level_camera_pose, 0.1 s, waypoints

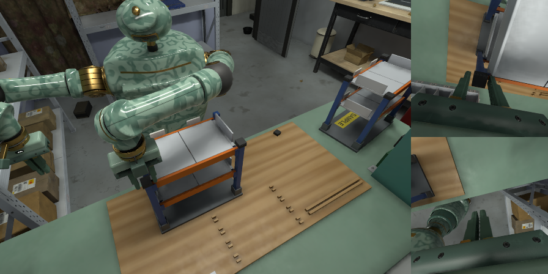R -513 521 396, 0 100 0, -90 0 -44, 4. L -183 495 329, 1 100 -1, 90 0 44, 36. Base. Camera 813, -3 71 70, 100 5 0
R372630349500600500410500456004 L454624332501600499590500544036 B500500500

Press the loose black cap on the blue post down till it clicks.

R372630349500600499410500456007 L454624332500600500590500544036
